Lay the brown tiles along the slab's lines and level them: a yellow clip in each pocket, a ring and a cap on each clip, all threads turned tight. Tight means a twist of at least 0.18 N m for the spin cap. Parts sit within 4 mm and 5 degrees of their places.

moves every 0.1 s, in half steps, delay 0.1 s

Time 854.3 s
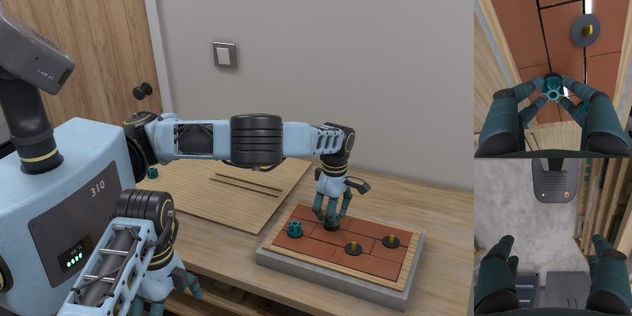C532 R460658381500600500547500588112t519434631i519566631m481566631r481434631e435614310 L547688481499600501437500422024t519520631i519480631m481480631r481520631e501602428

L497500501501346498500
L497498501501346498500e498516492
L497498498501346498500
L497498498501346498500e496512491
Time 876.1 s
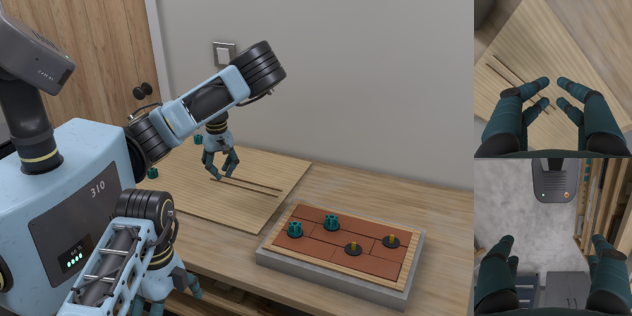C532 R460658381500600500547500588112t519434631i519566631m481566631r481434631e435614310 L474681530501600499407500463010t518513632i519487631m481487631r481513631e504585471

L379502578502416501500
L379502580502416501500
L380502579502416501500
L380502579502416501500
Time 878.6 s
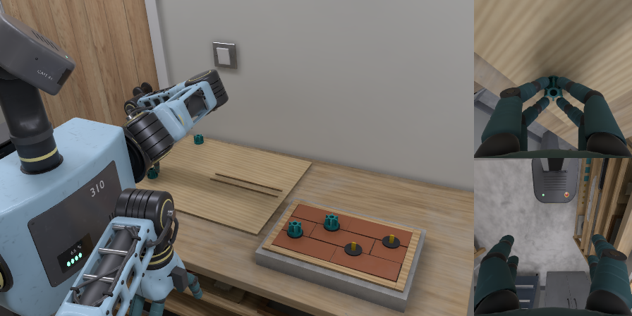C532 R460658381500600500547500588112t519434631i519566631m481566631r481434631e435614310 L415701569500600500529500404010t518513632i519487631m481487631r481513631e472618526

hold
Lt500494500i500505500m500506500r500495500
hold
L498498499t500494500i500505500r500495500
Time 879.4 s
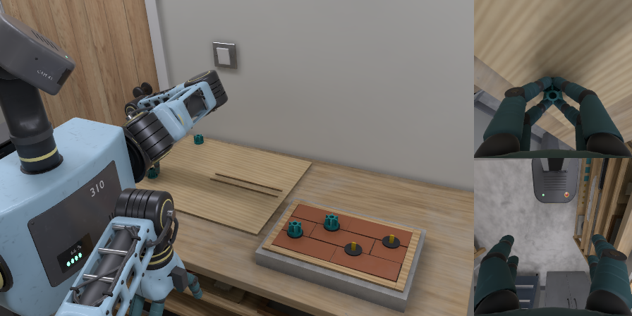C532 R460658381500600500547500588112t519434631i519566631m481566631r481434631e435614310 L415702569500600500529500404000t518507632i519491632m481492632r481509632e471618526

Lt500489494i500517491m500517491r500484491
hold
Lm500515492
L498498499
L498476499
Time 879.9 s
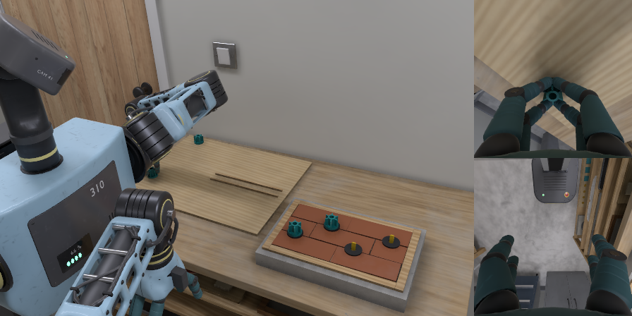C532 R460658381500600500547500588112t519434631i519566631m481566631r481434631e435614310 L415702569500600500529500404000t518506631i519492631m481494631r481507630e471618526

L498446499
L502410497
L509386489
L538396471501494498500
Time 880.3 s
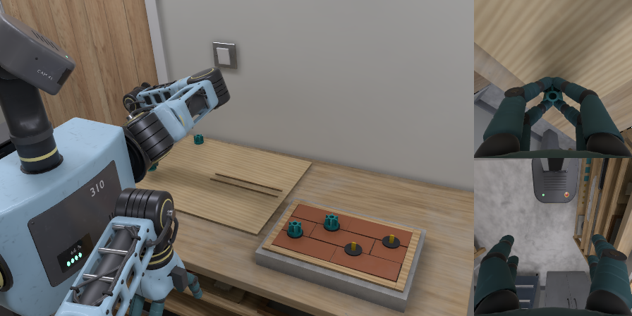C532 R460658382500600500547500588112t519434631i519566631m481566631r481434631e435614310 L415692569500600500529500404000t518506631i519492631m481494631r481507630e473616525

L569422450500488500500
L596456431498484499500
L611480421498480499500
L616494415498480499500
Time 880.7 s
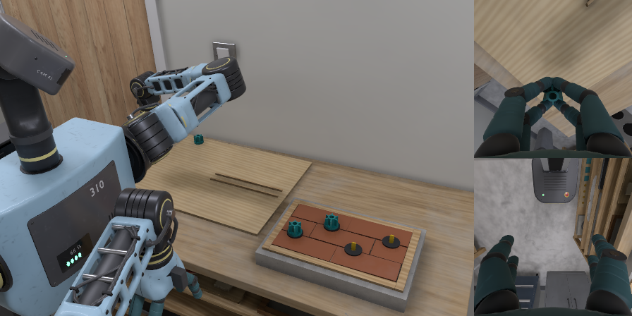C532 R460658381500600500547500588112t519434631i519566631m481566631r481434631e435614310 L427680561500600501535501406000t518506631i519492631m481494631r481507630e484608518

L616498415498480499500
L616500415498480499500e562440390
L616500415498480499500e554448383
L616500415498478499500
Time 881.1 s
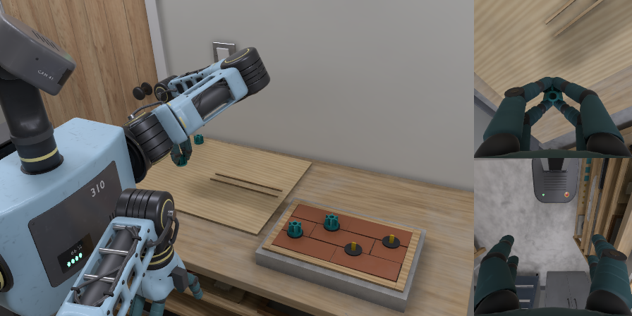C532 R460658381500600500547500588112t519434631i519566631m481566631r481434631e435614310 L444680549500600502544501410000t518506631i519492631m481494631r481507630e497597501

L616498415498478499500
L616500415498478499500
L616500415498480499500
L616500415498480499500
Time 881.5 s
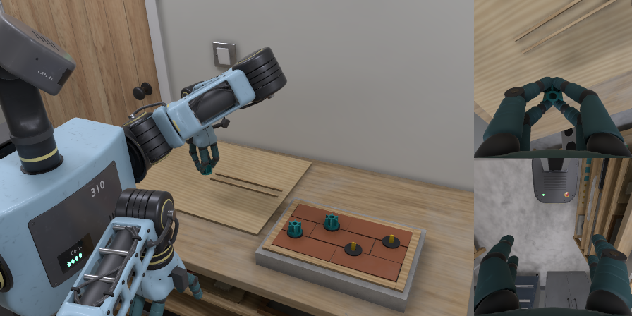C532 R460658381500600500547500588112t519434631i519566631m481566631r481434631e435614310 L467680534500600502556502417000t518506631i519492631m481494631r481507630e505591479

L616498415499480497500
L616498415499480497500
L616498415499480497500
L616500415498478499500e475502388
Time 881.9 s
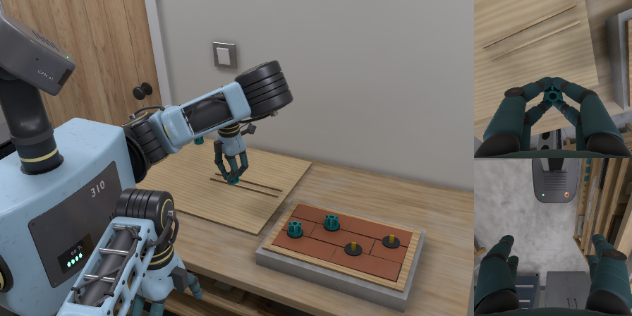C532 R460658381500600500547500588112t519434631i519566631m481566631r481434631e435614310 L484680522500600502564501423000t518506631i519492631m481494631r481507630e506589456

L618500416498478499500e471506398
L618498416498478499500e471510411
L618498416499480497500e472516421
L618498416499480497500e473520431
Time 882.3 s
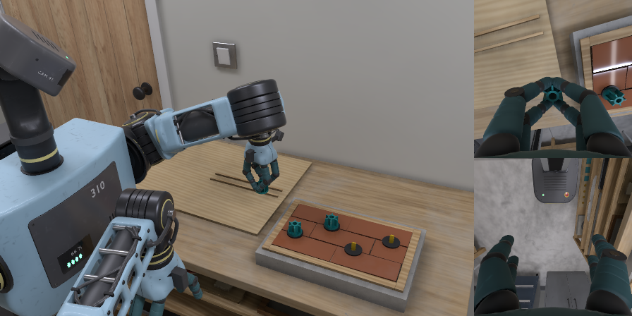C532 R460658381500600500547500588112t519434631i519566631m481566631r481434631e435614310 L507680506499600502574502433000t518506631i519492631m481494631r481507630e502591439

L618498416499480497500e476522442
L618498416498480499500e482524455
L616498415500480500500e485526461
L616500415500478500500e493526475
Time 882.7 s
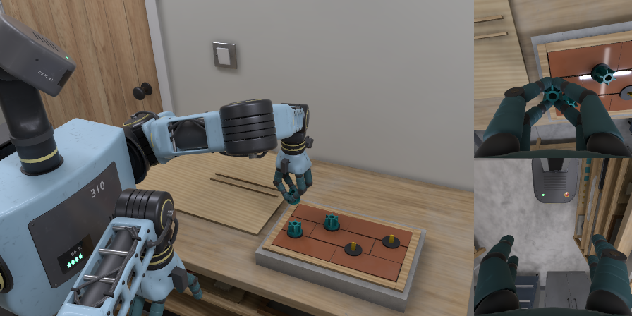C532 R460658381500600500547500588112t519434631i519566631m481566631r481434631e435614310 L526679493499600502581502442000t518506631i519492631m481494631r481507630e498595428

L619500414499478497500
L618498416499478497500
L619498414499480497500
L618498416499480497500e516532512
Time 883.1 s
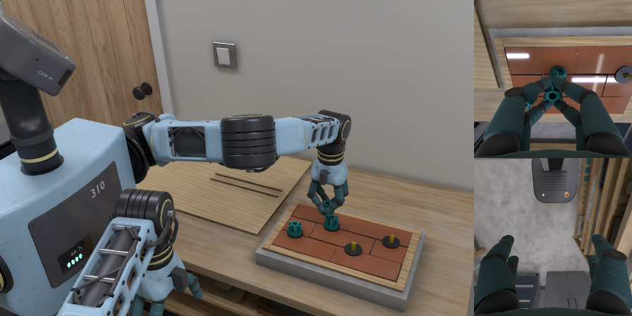C532 R460658381500600500547500588112t519434631i519566631m481566631r481434631e435614310 L546680479499600502588502452000t518506631i519492631m481494631r481507630e497599425

L618498416499480497500e524534523
L615498417499480497500e532534537
L614498418499480497500
L595510432499484497500
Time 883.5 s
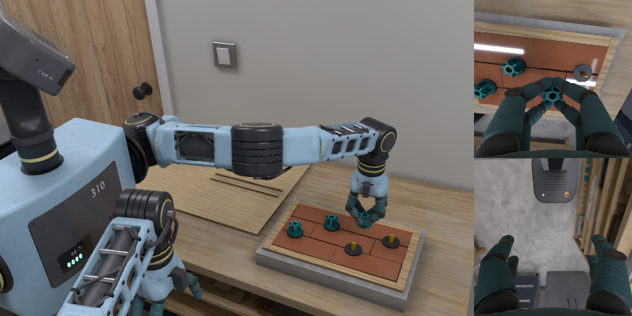C532 R460658381500600500547500588112t519434631i519566631m481566631r481434631e435614310 L564680467498600502592502461000t518506631i519492631m481494631r481507630e501605427

L569522450499488497500
L538524471
L518514485
hold
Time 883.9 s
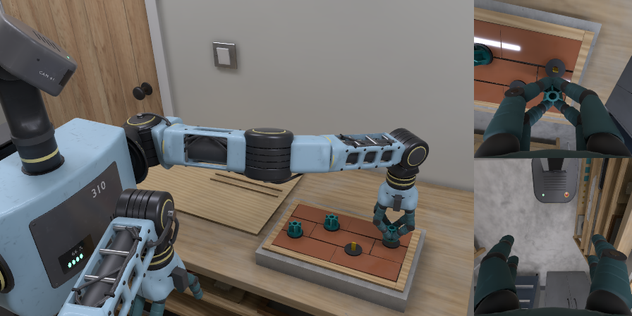C532 R460658381500600500547500588112t519434631i519566631m481566631r481434631e435614310 L578683457498600503595503469000t518506631i519492631m481494631r481507630e506612435

L499498497t500491496i500517491
hold
hold
L503500515498500499500
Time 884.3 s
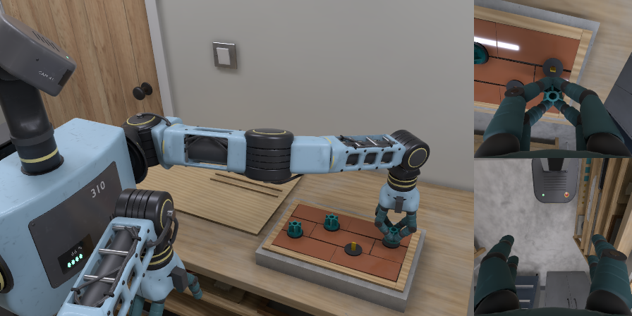C532 R460658381500600500547500588112t519434631i519566631m481566631r481434631e435614310 L578683457499600502595502469000t518506631i519492631m481494631r481507630e506613436

L506502529
L508506537
L507508532498500499500
L504510521
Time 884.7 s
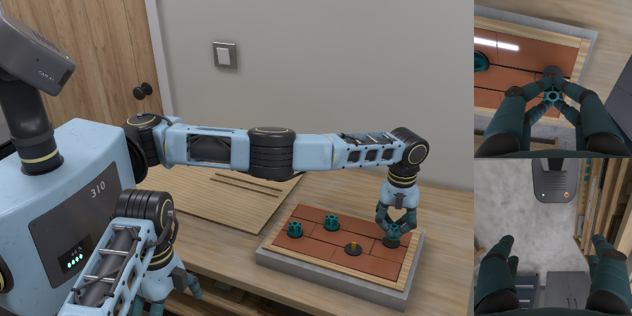C532 R460658381500600500547500588112t519434631i519566631m481566631r481434631e435614310 L580684461499600501595501469000t518506631i519492631m481494631r481507630e507614439

L499512509
L497512501
L497512498
hold
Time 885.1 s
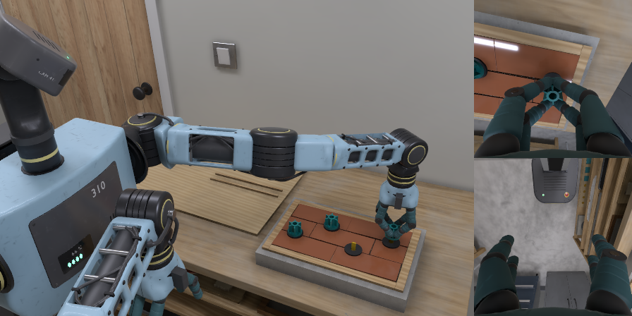C532 R460658381500600500547500588112t519434631i519566631m481566631r481434631e435614310 L580686463499600501595501469000t518506631i519492631m481494631r481507630e508616441

hold
hold
L497500501500522500500
Re500504500 L497500501500550500500e504498509
L497500501499592502500
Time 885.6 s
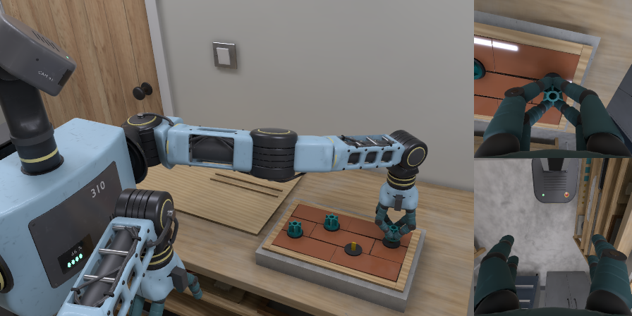C532 R460658381500600500547500588112t519434631i519566631m481566631r481434631e435614310 L580687463499600501595501469000t518506631i519492631m481494631r481507630e508616441

L496500500499622502500
L496500500499642502500
Re499502502 L496500500497652501500e501494505
L497500501497654501500
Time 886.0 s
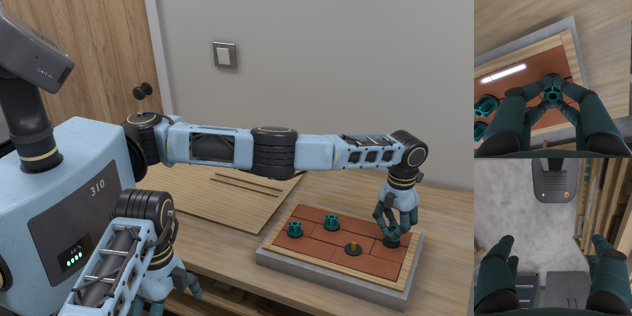C532 R460658381500600500547500588112t519434631i519566631m481566631r481434631e435614310 L580687463499600501558501419000t518506631i519492631m481494631r481507630e509616442

Re499502502 L497500501497654501500e503490511
L497500501498654499500
L497500501498654499500
L497500501500656500500e501496505
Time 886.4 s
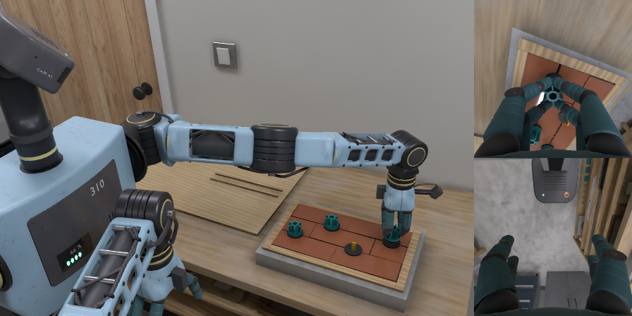C532 R460658381500600500547500588112t519434631i519566631m481566631r481434631e435614310 L580687463499600500473500404000t518506631i519493631m481494631r481508630e509614443

L498502499499656502500
L498500499499656502500e502494513
Re498494499 L497500501499654502500
L497500501499654502500
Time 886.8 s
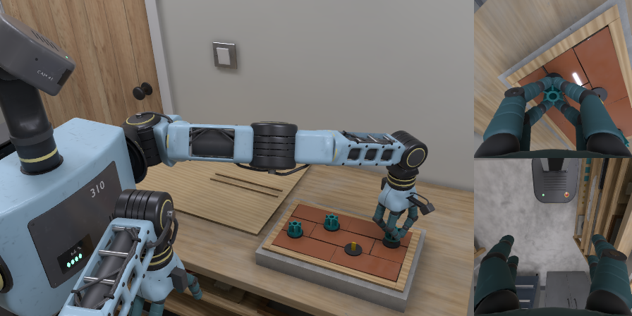C532 R460658381500600500547500588112t519434631i519566631m481566631r481434631e435615310 L580687463499600501408499461000t518506631i519493631m481494631r481508630e509613444

L497500501499654502500
L497500501497654501500e503496511
L497500501497654501500
L497500501497654501500
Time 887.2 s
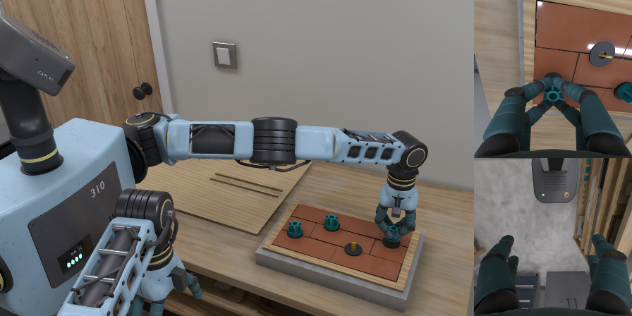C532 R460658381500600500547500588112t519434631i519566631m481566631r481434631e435614310 L580688463499600501412499547000t518506631i519493631m481494631r481508630e509612445

L497500501500656500500
L497502501500656500500
L497500501500654500500e499508497
L497500501499644502500
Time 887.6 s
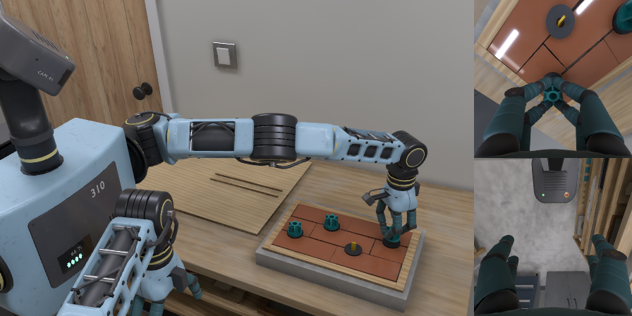C532 R460658381500600500547500588112t519434631i519566631m481566631r481434631e435614310 L580688463499600500471499596000t518506631i519492631m481494631r481508630e509611445

L497500501499630502500t500493497i500513494m500511495r500488495
L498500499499604502500t500498499i500504498m500504498r500496498
L497500501500578500500t500501500i500499500m500499500r500501500
L497500501500550500500t500503500i500497500m500497500r500503500
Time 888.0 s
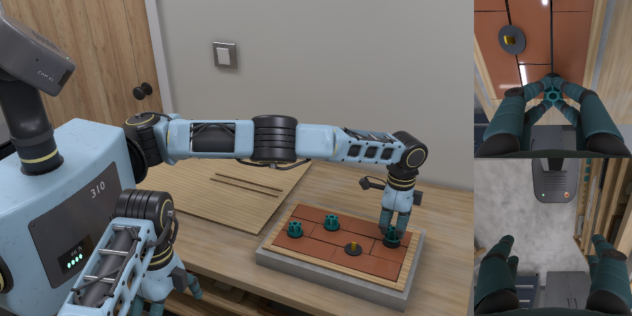C532 R460658381500600500547500588112t519434631i519566631m481566631r481434631e435614310 L580688463499600500555500583000t518506631i519492631m481494631r481508631e509611445

L496500500500530500500t500505500i500496500m500495500r500505500
L497500498500504500500t500515500i500488500m500486500r500513500
L497500498500480500500t500516500i500487500m500485500
L496498500501444498500t500515499i500493500m500485500r500507500e501498503
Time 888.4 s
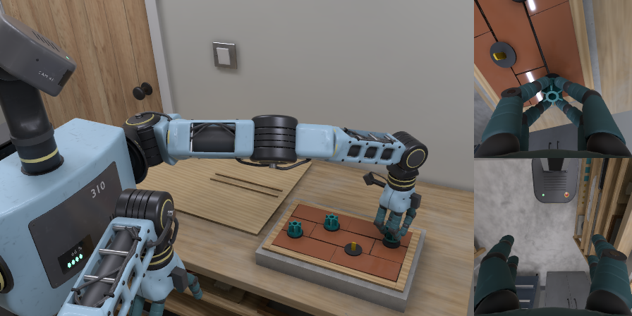C532 R460658381500600500547500588112t519434631i519566631m481566631r481434631e435614310 L580688463499600501573501569009t518512631i519487631m481489631r481513631e509611445

L496496500501410498500t500504500m500494500
L496494500501380498500t500498500i500501500m500501500
L496494500501360498500t500496501
L498496499501352498500t500497500
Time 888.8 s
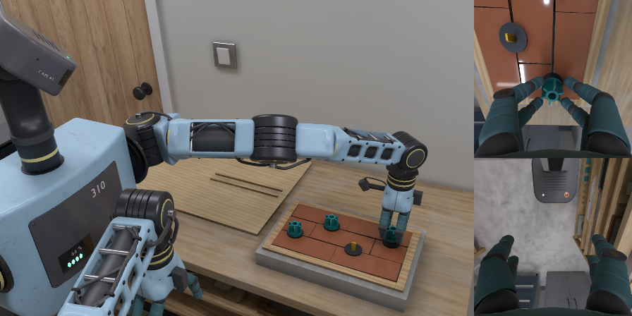C532 R460658381500600500547500588112t519434631i519566631m481566631r481434631e435614310 L580688463499600501545500589029t518524631i519479631m481476631r481521631e509611445

L498498499501348498500e499514497
L497498498501346498500t500499500
L496498500501346498500e502506501
L496496500503346499500
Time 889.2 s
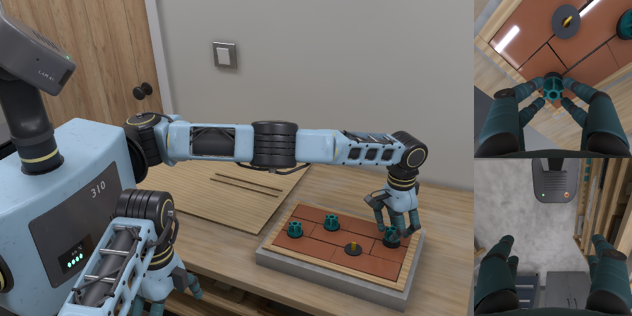C532 R460658381500600500547500588112t519434631i519566631m481566631r481434631e435614310 L581688463499600500453499588025t518520631i519480631m481480631r481521631e509613443

L496498500501346498500
L496498500501346498500
L496498500501344498500e503510502
L497498498501346498500
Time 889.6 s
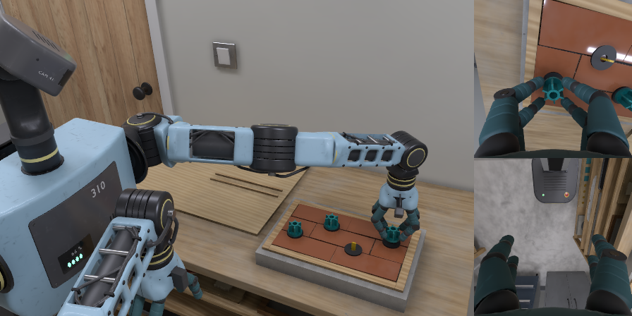C532 R460658381500600500547500588112t519434631i519566631m481566631r481434631e435614310 L580688463499600501404499529024t518520631i519480631m481480631r481521631e509614442

L498498499501346498500
L497498501501346498500
L497498501501346498500e502510501
L496498500501346498500
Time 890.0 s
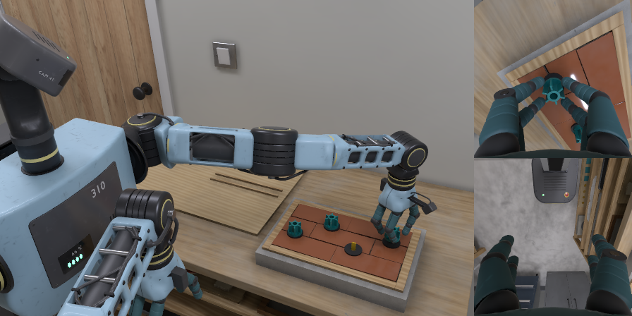C532 R460658381500600500547500588112t519434631i519566631m481566631r481434631e435614310 L580688463499600501424500435024t518520631i519480631m481480631r481521631e509616442

L496498500503346499500
L496498500503346499500e502506501
L496498500503346499500
L497496498501344498500
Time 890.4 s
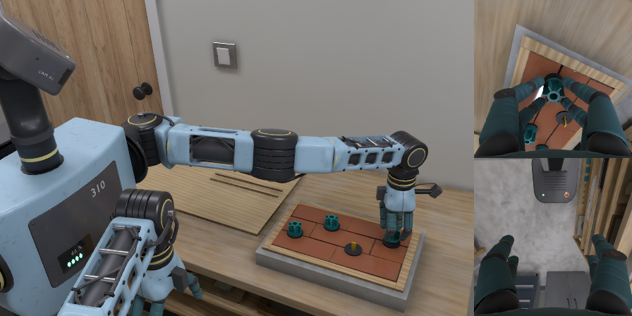C532 R460658381500600500547500588112t519434631i519566631m481566631r481434631e435614310 L580688463499600501492501400024t518520631i519480631m481480631r481521631e508617442

L497496498501348498500e502504501
L497498498501368498500
L496498500501394498500t500495500i500505500m500504500r500496500
L496498500501426498500
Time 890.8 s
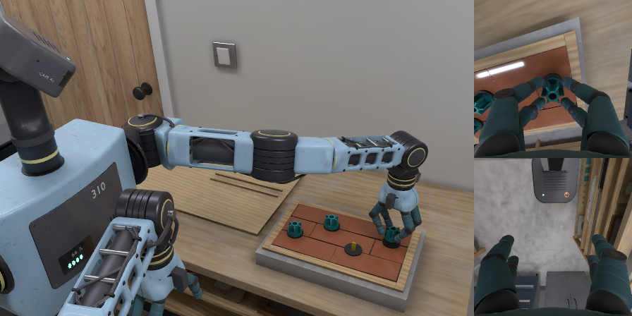C532 R460658381500600500547500588112t519434631i519566631m481566631r481434631e435614310 L580688463499600500572501431024t518520631i519480631m481480631r481521631e508617442

L496498500500454500500t500495500i500505500m500504500r500496500
L498498499500476500500t500495500i500505500m500504500r500496500
Lt500495500i500505500m500499500r500496500
Lt500495500i500505500m500499500r500496500
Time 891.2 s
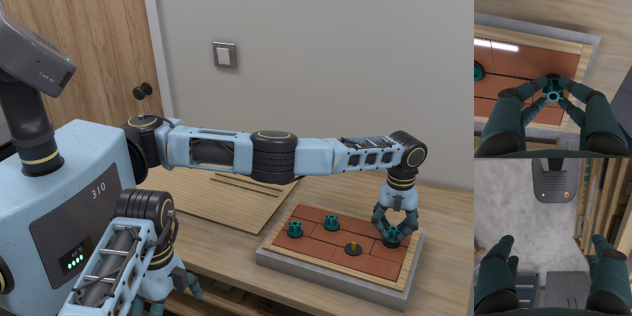C532 R460658381500600500547500588112t519434631i519566631m481566631r481434631e435614310 L580688463499600500595501468014t518515631i519485631m481483631r481516631e508618441

Lt500494500i500505500r500496500
L496498500t500494500i500505500r500496500
Lt500494500i500500499r500496500
Li500499500r500496500
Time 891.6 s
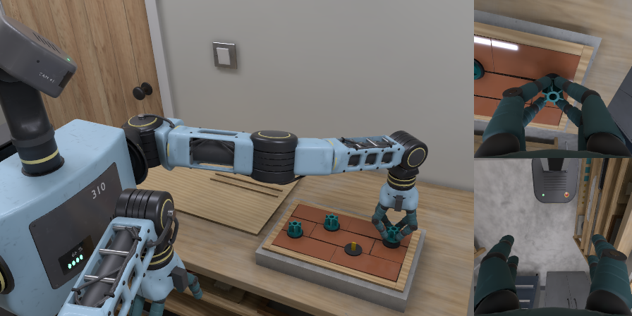C532 R460658381500600500547500588112t519434631i519566631m481566631r481434631e435614310 L580688463499600500595501469002t519508631i519490631m481482631r481512631e508618442

Lt500498499i500506498m500505499r500496499
Lt500496497i500512496m500511497r500492497
Lt500494496i500515494m500513495r500491495
L497496498i500512495m500511496
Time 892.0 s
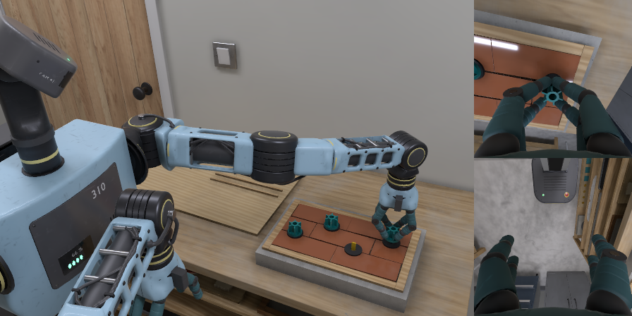C532 R460658381500600500547500588112t519434631i519566631m481566631r481434631e435614310 L580688463499600500595501469000t519505631i519491631m481483631r481510631e508618441

Lm500506498
Li500511495m500500501r500495498
Lt500493497
L494496499
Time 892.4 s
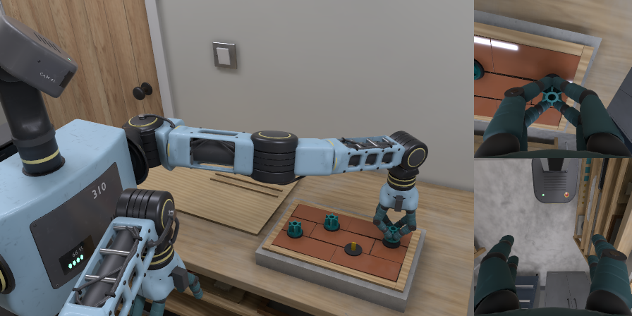C532 R460658381500600500547500588112t519434631i519566631m481566631r481434631e435614310 L581688463499600500595501469000t519505630i519492631m481490629r481507629e508618441

L494496499i500512494m500501499
Lt500493496m500502499r500494497
L497496498500502500500i500513494
L497496498500518500500
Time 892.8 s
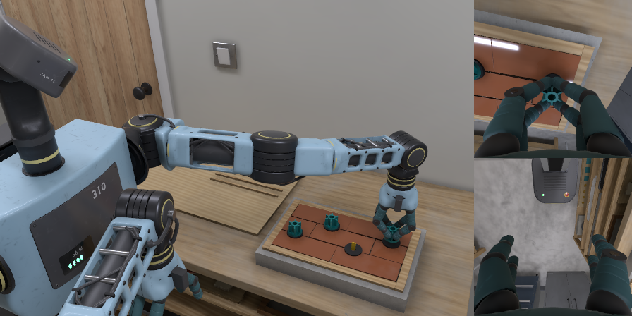C532 R460658381500600500547500588112t519434631i519566631m481566631r481434631e435614310 L580688463499600500595501469000t519505630i519492631m481490629r481506629e508618441

L496496500500544500500
L496496500500582500500e503494506
L494496499500616500500
L496496500499640502500t500492496i500514493m500502499
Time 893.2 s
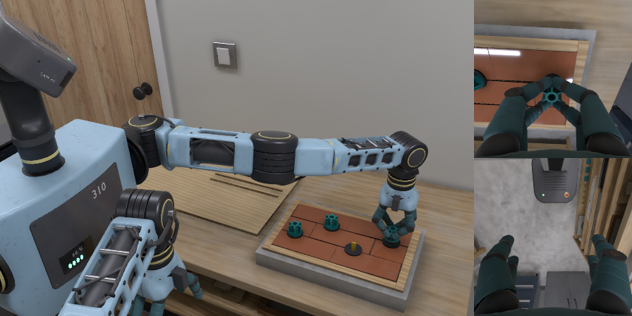C532 R460658381500600500547500588112t519434631i519566631m481566631r481434631e435614310 L580688463499600501587501450000t519505630i519492631m481490629r481506629e508618441

L496496500497650501500t500491496i500515492m500504498r500492496
L496496500497654501500i500516492m500505498e503498506
L496496500497654501500m500504498
Re500504500 L496496500498654499500i500516492e501492505
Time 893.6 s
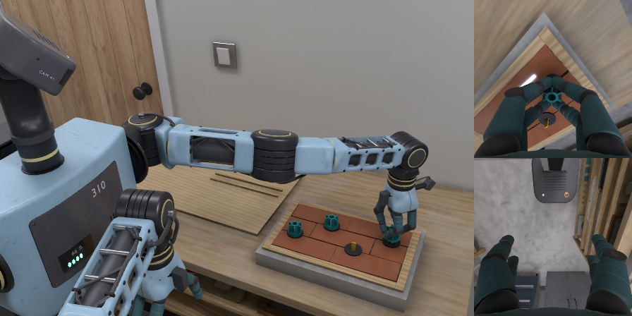C532 R460658381500600500547500588112t519434631i519566631m481566631r481434631e435614310 L580688463499600501522501402000t519505630i519493630m481490629r481506629e508617442

L496496500500656500500
L495498501499656502500
L494498499499656502500
L495498501499654502500
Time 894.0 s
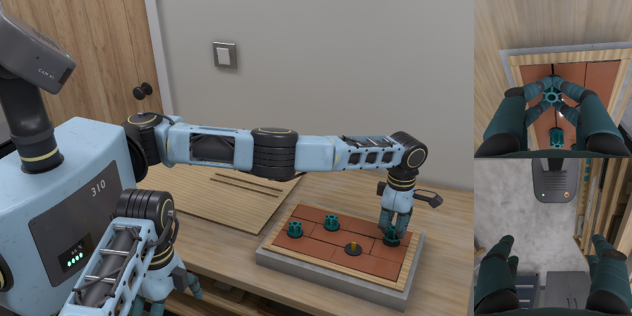C532 R460658381500600500547500588112t519434631i519566631m481566631r481434631e435614310 L581688463499600501447500415000t519505630i519493630m481490629r481506629e508616442

L496498500497654501500
L496498500499654502500
L496498500499654502500
L496496500500654500500
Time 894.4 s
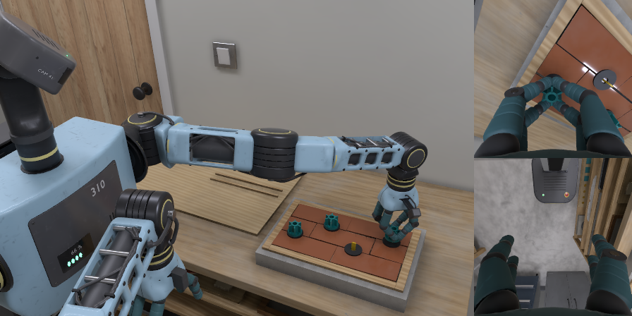C532 R460658381500600500547500588112t519434631i519566631m481566631r481434631e435614310 L580688463499600500400499500000t519505630i519493630m481490629r481506629e508616442

L497496501500654500500
L497496501500656500500t499491495m501503499
L497498501499656502500
L497498501499656502500
